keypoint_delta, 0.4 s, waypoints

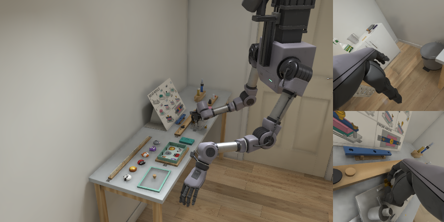R 200 1038 1950, -2 100 5, -21 -5 98, 4, tips 16 31 108, 22 57 110, 5 44 68, -11 40 60, -27 38 55. L 96 931 1041, -2 100 0, 66 1 75, 96, tips 15 12 123, 26 -105 124, 5 -106 125, -16 -106 122, -40 -102 103. Base. Camera 1048, -1 43 90, 100 2 0

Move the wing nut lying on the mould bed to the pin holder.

R501482501498499505500499497t501506498i500493496m500500496r500501497l500501497 L500500500 B500500500
